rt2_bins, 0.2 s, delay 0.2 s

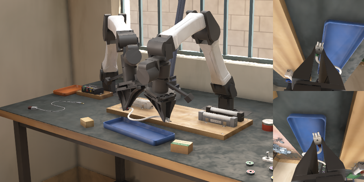R 406 49 867, 21 27 -94, -98 7 -19, 15. L 434 241 864, -14 -18 -97, 93 -35 -7, 15. Camera 1721 1017 1350, -79 -55 -25, -57 82 -3

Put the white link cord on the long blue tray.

0 130 128 126 118 125 129 238 135 129 126 135 129 123 238
